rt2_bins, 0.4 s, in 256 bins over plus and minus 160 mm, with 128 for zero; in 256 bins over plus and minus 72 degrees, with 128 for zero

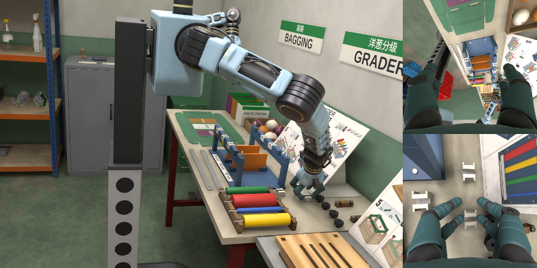R 509 -147 26, 20 41 -89, 98 -6 20, 25, tips 19 -21 132, 19 20 131, -19 21 131, -19 -19 131. L 334 369 360, -8 -38 -92, 98 -21 0, 112, tips 19 66 131, 19 -66 131, -19 -66 131, -19 66 131. Base. Camera -126 -1148 620, 22 91 -35, 98 -20 10

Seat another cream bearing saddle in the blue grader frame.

0 128 128 128 128 128 128 255 128 139 124 128 113 122 128 112 123 128 143 123 128 128 128 128 128 128 0 128 128 128 128 128 128 128 128 128 128 128 128 128 128 128
